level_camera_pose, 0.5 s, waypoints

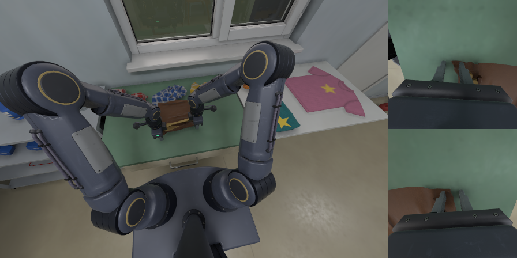R 15 658 407, 0 100 0, 18 0 -98, 32. L -185 658 333, 0 100 0, -18 0 98, 31. Base. Head -10 60. Camera 1432, 0 87 50, 100 0 0
R504665352500600500518500402032 L454665333500600500482500598031 B500500500 E500500

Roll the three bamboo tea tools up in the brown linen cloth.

R504665354500600500518500402010 L453665335500600500482500598011
